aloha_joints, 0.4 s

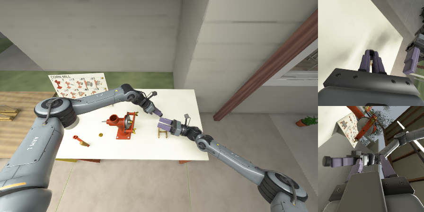R joints 50 34 -91 86 12 39 -88, 477 62 238, 7 99 14, -82 -2 58, 55. L joints 78 36 -100 77 -41 22 -95, 575 92 163, 5 -65 -76, -78 -50 37, 12. Torso joints 552. Base. Camera 227 15 831, 52 12 -85, 22 -98 0
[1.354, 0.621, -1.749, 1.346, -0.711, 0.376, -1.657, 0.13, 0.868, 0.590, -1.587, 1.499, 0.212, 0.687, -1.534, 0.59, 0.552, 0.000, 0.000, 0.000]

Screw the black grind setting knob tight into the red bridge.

[1.269, 0.777, -1.644, 1.445, -0.588, 0.559, -1.679, 0.00, 0.871, 0.575, -1.594, 1.421, 0.324, 0.770, -1.736, 0.59, 0.552, 0.000, 0.000, 0.000]
